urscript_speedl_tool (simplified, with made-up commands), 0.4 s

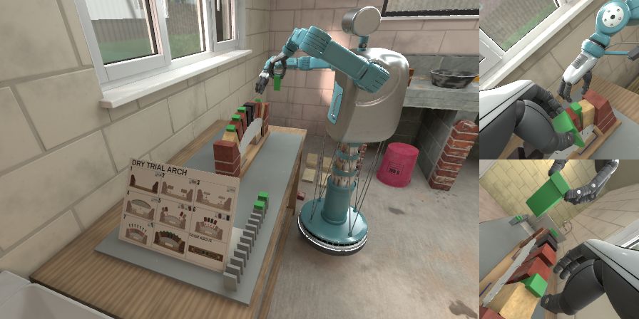R 118 384 1485, -31 91 -28, -37 -39 -84, 41, tips 16 18 125, 21 74 126, 4 74 125. L 206 275 1381, 7 99 11, 87 0 -49, 31, tips 15 -24 124, 21 -69 125, 4 -70 125. Base. Camera 709, -1 50 86, 100 2 0

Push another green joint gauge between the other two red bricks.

right: speedl(in_tool([0.007, -0.149, -0.065, 0.28, -0.15, 0.54]), a=5)
right: rq_move(41)
right: set_thumb([-0.001, -0.049, 0.000])
right: set_index([0.000, 0.056, 0.000])
right: set_middle([0.000, 0.053, 0.000])
left: speedl(in_tool([-0.023, -0.191, 0.012, 0.00, -0.34, -0.23]), a=5)
left: rq_move(214)
left: set_thumb([0.000, 0.000, 0.000])
left: set_index([0.000, 0.000, 0.000])
left: set_middle([0.000, 0.000, 0.000])
set_base([0.000, 0.000, 0.000])
